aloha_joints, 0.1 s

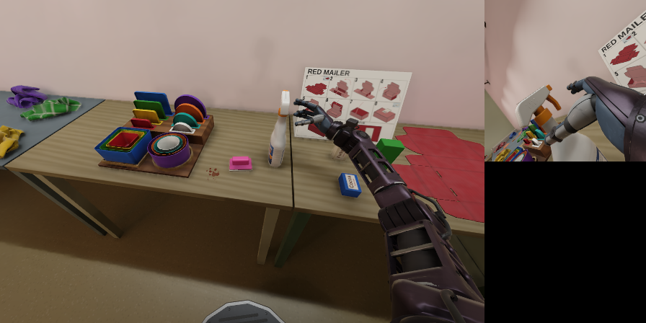R joints 49 45 -34 58 153 -43 -16, 647 -255 208, 23 97 0, 94 -22 26, 81, tips 13 -8 104, 19 96 101, 3 98 104, -10 56 102, -24 67 93. Torso joints 573. Base. Head -6 45. Camera 132 -12 517, 70 -7 -71, -11 -99 0
[0.857, 0.789, -0.589, 1.016, 2.669, -0.754, -0.279, 1.00, 0.013, -0.008, 0.104, 0.019, 0.096, 0.101, 0.003, 0.098, 0.104, -0.010, 0.056, 0.102, -0.024, 0.067, 0.093, 0.573, 0.000, 0.000, 0.000, -0.107, 0.785]

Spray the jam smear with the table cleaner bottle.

[0.829, 0.739, -0.531, 1.067, 2.566, -0.705, -0.227, 1.00, 0.013, -0.008, 0.104, 0.019, 0.096, 0.101, 0.003, 0.098, 0.104, -0.010, 0.057, 0.102, -0.023, 0.065, 0.092, 0.574, 0.000, 0.000, 0.000, -0.108, 0.784]
